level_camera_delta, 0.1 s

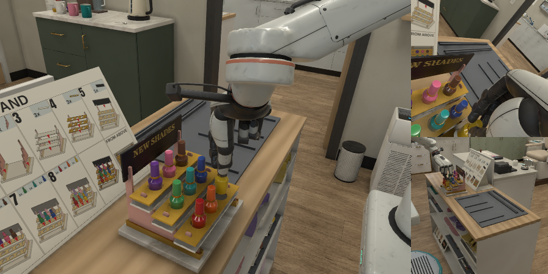R 50 365 544, 0 100 2, -3 -2 100, 5, tips 21 53 176, 34 78 178, 8 81 177, -14 61 79, -31 60 72. Base. Camera 509, 2 49 87, 100 -4 0

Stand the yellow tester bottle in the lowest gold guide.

R500506499502500500495t502510497i499495498m501495498r500500500l501500500 B500500500
